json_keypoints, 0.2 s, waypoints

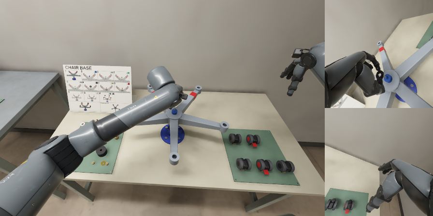R 499 -579 371, 0 -1 -100, 82 -57 0, 96, tips 17 -13 122, 29 106 123, 6 107 125, -18 107 121. L 595 -153 242, 1 1 -100, -80 60 0, 12, tips 17 -26 108, 25 -64 109, 6 -45 65, -13 -42 58. Base. Head -10 46. Camera 130 -16 711, 69 -12 -72, -18 -98 0
{"right": {"points": [499.0, -578.3, 490.5, 451.1, -546.2, 370.4, 546.7, -611.9, 370.7], "thumb": [16.9, -12.7, 121.9], "index": [29.1, 106.0, 123.5], "middle": [5.6, 107.0, 124.6], "ring": [-18.0, 106.8, 121.1]}, "left": {"points": [594.0, -154.1, 361.9, 582.2, -143.8, 241.9, 607.4, -162.7, 241.9], "thumb": [17.1, -26.2, 108.1], "index": [25.5, -63.9, 108.8], "middle": [5.6, -44.7, 65.0], "ring": [-13.5, -42.0, 57.5]}, "base": [0.0, 0.0, 0.000], "head": [-0.176, 0.801]}

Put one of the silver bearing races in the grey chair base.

{"right": {"points": [499.1, -577.0, 491.1, 451.0, -545.1, 370.9, 546.8, -610.5, 371.2]}, "left": {"points": [595.3, -156.2, 349.7, 588.5, -150.9, 229.6, 604.5, -163.0, 229.8], "thumb": [17.3, -29.7, 106.3], "index": [24.5, -58.9, 106.7], "middle": [5.6, -44.7, 64.9], "ring": [-13.3, -42.1, 57.5]}, "head": [-0.179, 0.801]}
